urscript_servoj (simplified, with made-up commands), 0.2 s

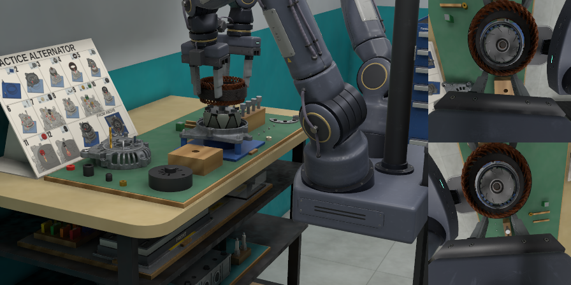R joints 11 30 51 98 -35 74 -35, 418 -65 174, 0 12 -99, 100 -7 -1, 51. L joints -16 24 12 96 -17 69 -61, 429 71 174, -2 -12 -99, -100 8 1, 51. Torso joints 498. Base. Camera -387 1596 547, 44 -85 -28, -89 -46 1
right: servoj([0.1891, 0.5185, 0.8851, 1.7170, -0.6085, 1.2936, -0.6149])
right: rq_move(137)
left: servoj([-0.2723, 0.4111, 0.2054, 1.6731, -0.3020, 1.1998, -1.0559])
left: rq_move(136)
set_torso([0.498])
set_base([0.000, 0.000, 0.0000])

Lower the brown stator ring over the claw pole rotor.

right: servoj([0.1955, 0.5304, 0.8965, 1.7379, -0.5939, 1.2250, -0.6129])
right: rq_move(139)
left: servoj([-0.2663, 0.4197, 0.2230, 1.6928, -0.2638, 1.1447, -1.0642])
left: rq_move(138)
set_base([0.000, 0.000, 0.0001])
